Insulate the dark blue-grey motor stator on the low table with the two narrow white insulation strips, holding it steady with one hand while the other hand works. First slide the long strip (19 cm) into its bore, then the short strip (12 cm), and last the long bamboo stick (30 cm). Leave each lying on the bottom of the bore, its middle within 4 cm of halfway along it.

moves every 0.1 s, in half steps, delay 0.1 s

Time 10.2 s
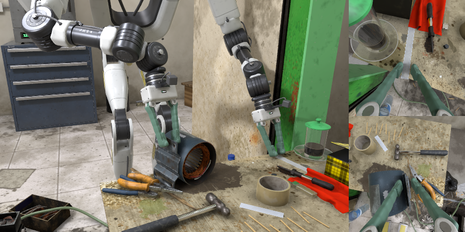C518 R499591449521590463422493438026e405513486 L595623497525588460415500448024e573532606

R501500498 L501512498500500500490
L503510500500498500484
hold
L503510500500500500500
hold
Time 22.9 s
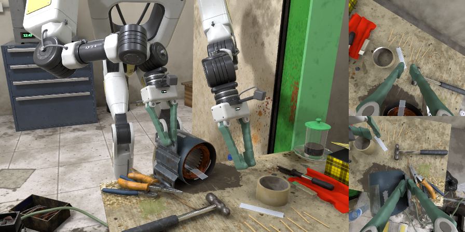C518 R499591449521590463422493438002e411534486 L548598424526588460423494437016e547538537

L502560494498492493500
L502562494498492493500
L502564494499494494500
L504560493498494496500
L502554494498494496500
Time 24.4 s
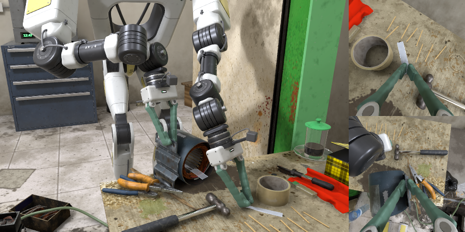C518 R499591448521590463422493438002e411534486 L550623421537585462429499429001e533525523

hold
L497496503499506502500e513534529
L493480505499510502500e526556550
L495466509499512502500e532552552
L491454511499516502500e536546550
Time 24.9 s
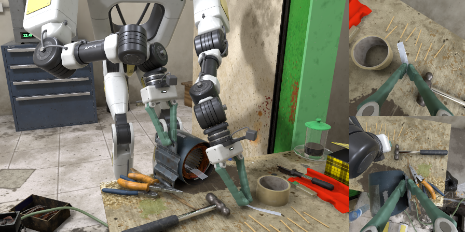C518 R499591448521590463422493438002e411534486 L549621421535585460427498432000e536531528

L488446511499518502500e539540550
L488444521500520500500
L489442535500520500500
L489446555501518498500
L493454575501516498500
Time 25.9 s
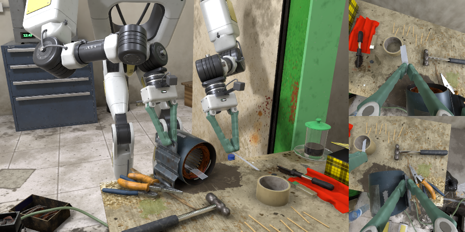C518 R499591448521590463422493438002e411534486 L543596450523584451410499457000e561550564

L461490592497506500500
L450496586497504500500
L447504578497502500500
L443508570496502502500
L443510567496502502500
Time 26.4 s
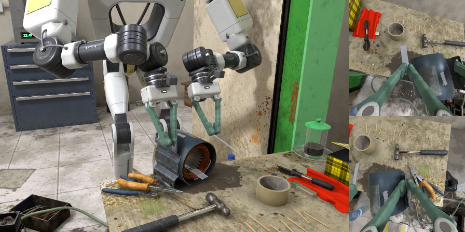C518 R499591448521590463422493438002e411534486 L534593471521583448408498461000e579545571

L444510565497500503500e540452445
L443510567497500503500e522456441
L438510573497500503500e500462433
L434510575497500503500e478472433
L432512576496500502500e458484435
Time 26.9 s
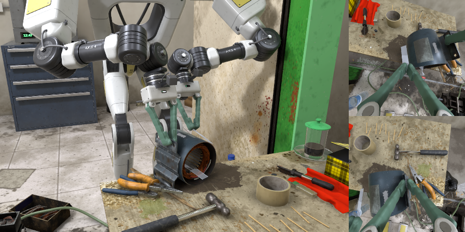C518 R499591448521590463422493438002e411534486 L517595491519580442408495462000e589529552

L426514566496500502500
L415516547496500502500
L412516516
L414516482499500502500
L428514462
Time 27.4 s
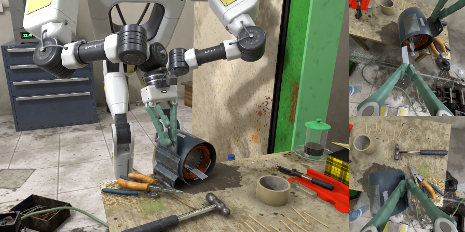C518 R499591448521590463422493438002e411534486 L496599505518577438408492463000e571530537

L446510461502502501500
L467506473
hold
hold
hold
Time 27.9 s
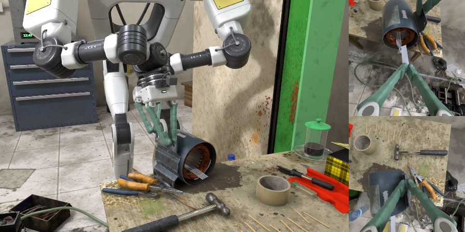C518 R499591448521590462422493438002e411534486 L483601498518577439408492463000e560535538

hold
L500500500
hold
L505500494
L516504480500498500500
L529508464
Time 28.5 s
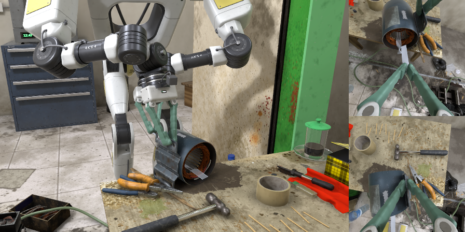C518 R499591448521590462422493438002e411534486 L484601497517577439408491463000e560535538

L537510455500496500500
L538512451500496500500
L538514451499496502500
L538514454499496502500
L535516457
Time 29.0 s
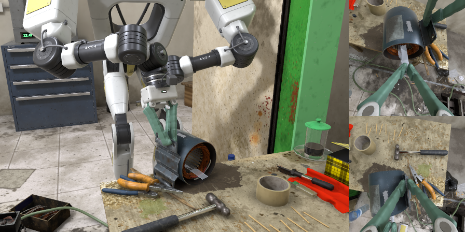C518 R499591448521590462422493438002e411534486 L494604484520577439409491459000e566535540

L529520464500498500500
L525522469
L522524474
L519522477
L516518480500498500514
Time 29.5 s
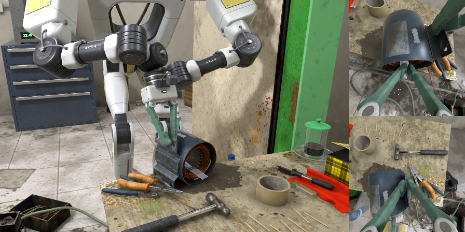C518 R499591448521590463422493438002e411534486 L501610476521577440410491458000e569534541

L509510489
hold
hold
hold
hold
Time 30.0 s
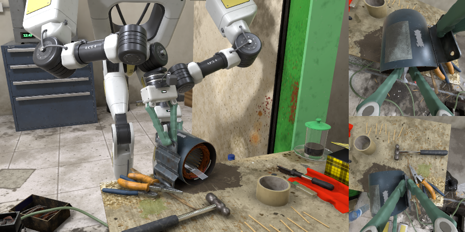C518 R499591448521590462422493438002e411534486 L503612473521577440410491457014e569535541

hold
hold
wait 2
R501502498500498500518 L492488509
L485476521
L488468531
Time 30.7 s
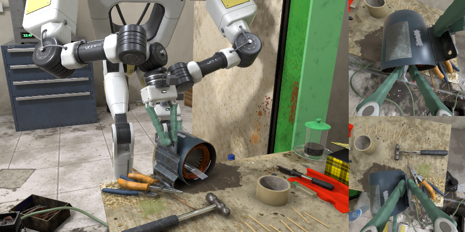C518 R499591448521590463422493438010e410534486 L502610475521577440410491457014e569534541

R499498502500500500500 L491462536
R497486503498500493500 L494456536
R496474505496500486500 L496454533
R493468505494500482500 L501448521502500501500
R491466505495498481500 L505444507506500502500e514514527
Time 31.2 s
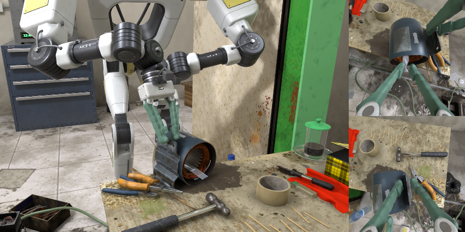C518 R499587449527588461422497438024e406535486 L500599484521577440410491457014e572534543

R466482501499496486500 L509442489507502504500e506526541
R438500493499496492500 L512444473509500505500
R419518491503496497500 L511448458509498505500
R414532497506494499500 L506458448509496505504
R425546513506494502500 L502472437509490505500
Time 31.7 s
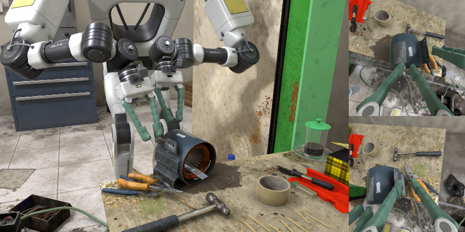C518 R484586448536585461424503436024e385535487 L502584478517583447411490456014e569543555

R438560535505496507500 L498484433507488504507
R459566554504498508500 L494492431507486504500
R475566562505500509500 L492496431507486504500
R482564566505500509500 L492496431509486502500
R485562563504498508500 L492498431509486502505
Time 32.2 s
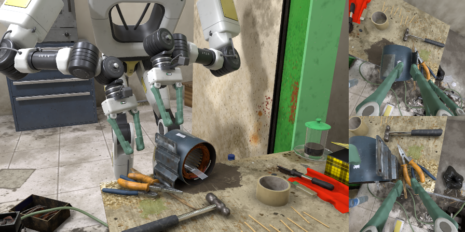C518 R472601459532588466425502434024e370537494 L502581462519588456416491446021e551546551

R487552551503498505500 L492498440507486504500
R491536536503500505500 L494498454505490504500
R496518520 L496498473502494501500
R499504507
hold
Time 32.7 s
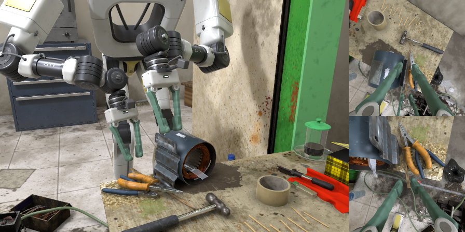C518 R469613471527591469425499433024e369539499 L500580448521591465422493437026e538541541

L500500500
R501504498 L500502500
R501518496 L498516496
R502534494 L499532492
R502540491 L499536492500502500500
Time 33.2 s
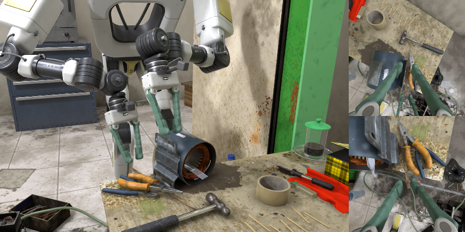C518 R469616470527591469425499433024e369539499 L500583447521591464422493437026e539541541

R504542493 L501534493
R504536495 L502532494
R504526495 L504526495
R501512496 L503516497
hold
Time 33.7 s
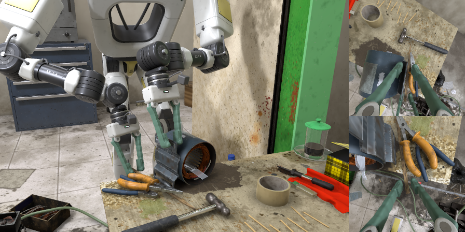C518 R470624469527591469425499433024e370539498 L500590446521591464422493438026e538541541

hold
R500500500500498500482 L500498500500500500474
hold
R500500500
hold
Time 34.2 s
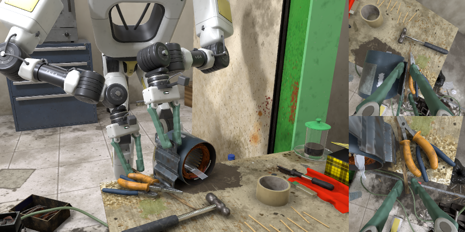C518 R470625469527591469426499433021e370539498 L500591446521591464422493438011e538542541

L500500500
hold
hold
hold
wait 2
R486498517
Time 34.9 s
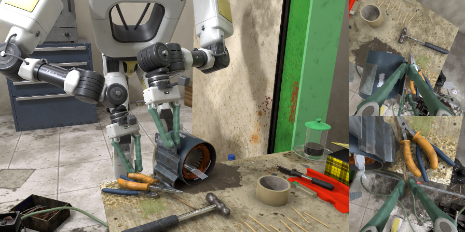C518 R470625469527591469426499433009e370539498 L501591446521591464422494438002e538542541

R469498534
R454498550
R444498563
R437498570
R434500575
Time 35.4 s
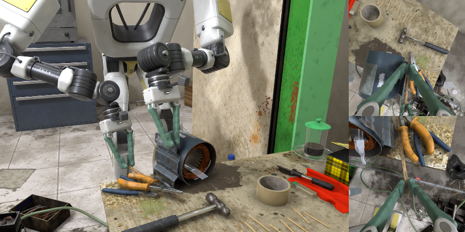C518 R461624479527591469426499433009e360537501 L501591446521591464422494438002e538542541

R431500575e434474527
R430500577
R432496576498500499500
R435492573497500497500
R446480572497496497500
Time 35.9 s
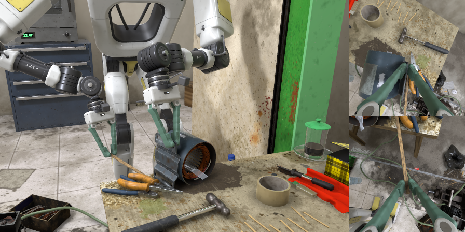C518 R443624500528591469426500432009e343530508 L501591446521591464422494438002e538541541

R463470568498488496500
R498458550500478497500
R529452531500472497500
R538458520501474498500
R528468513501480498500
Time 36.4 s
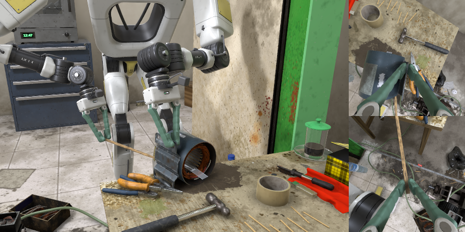C518 R437615515534590473437501422009e336526512 L501591446521591464422494438002e538541541

R515482507501488498500
hold
R500500500500500500500
hold
hold
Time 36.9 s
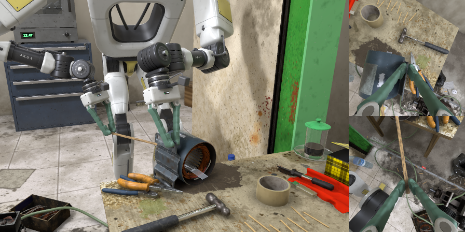C518 R441610517537590477445502416009e336524509 L501591446521591464422494438002e538541541

R520500488500504500500
R543500476502506501500
R559498468503508503500
R565498465502510501500
R566498463502512501500
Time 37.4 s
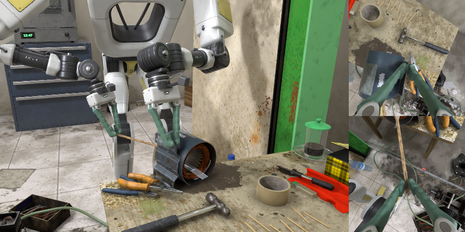C518 R449610513536590476441502419009e343528505 L501591446521591464422494438002e538541541

R564498462502512501500
R566500461502510501500
R567502459502510501500
R567504459502510501500
R568504458499508502500
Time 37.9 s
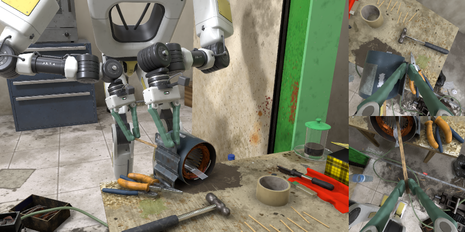C518 R467610502532591474433502426009e360541509 L501591446521591464422494438002e538541541

R569504456499508502500
R571504454500510500500
R561508460498508499500
R549512465498506499500
R533518473
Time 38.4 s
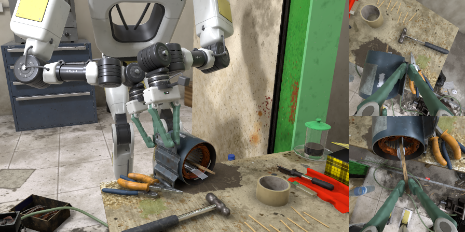C518 R486612490529591471427502432009e381550512 L501591446521591464422494438002e538541541

R520520482500500500511
R509514489
hold
hold
hold
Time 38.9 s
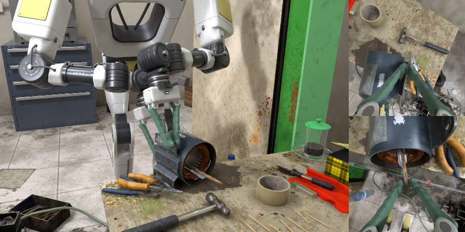C518 R491616486529591471426502432020e386549508 L501591446521591464422494438002e538541541

hold
hold
R494480508 L498498499499498502518
R484460513498500499500
R464450509497500497500e467514543
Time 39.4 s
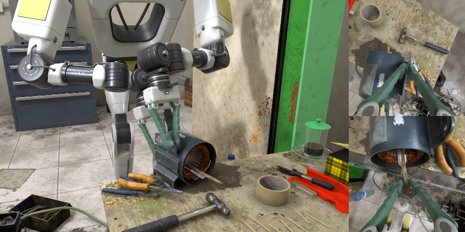C518 R490614486529591471426502432020e385549509 L501591446521591464422493438002e538542541

R446448497497500495500e450510549 L500496500
R432454486495502493500 L500478503
R428460477495502493500 L502456507500500500500
R437470479495500496500 L521450522497506497500
R455478486495500496500 L544454541495510496500
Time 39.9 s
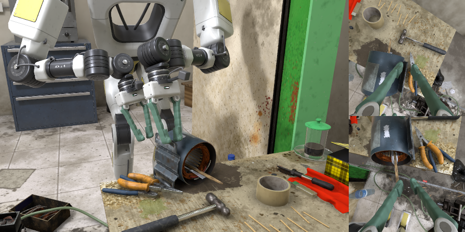C518 R476601485533588467426503433020e371549518 L501586446520591464422493438024e539542541

R476488491 L563464552493512496500
R493496496 L569472554493512496500e572524561
L559480548494510498500
L542486534495508496500
L522494518
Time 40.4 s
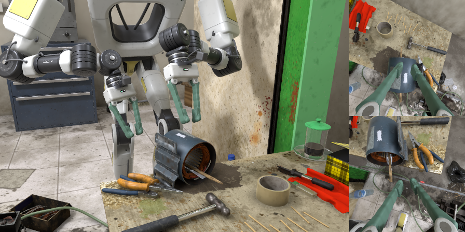C518 R469598483535587466426503433020e363547517 L515576459518588456416491447024e554548555

L508498506
hold
hold
hold
hold
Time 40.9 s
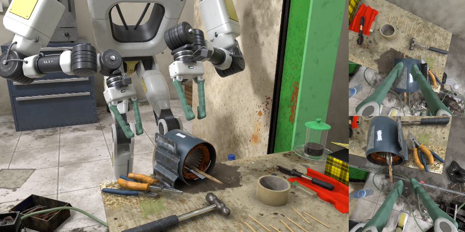C518 R469598483535587466426503433020e363547517 L518575461519587454415491448024e557548557

hold
L500500500
hold
hold
hold
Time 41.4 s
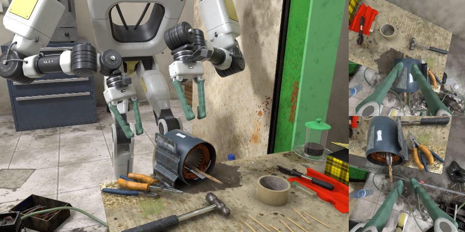C518 R469598483535587466426503433020e363547517 L518575461519587455415492448024e557548557

done
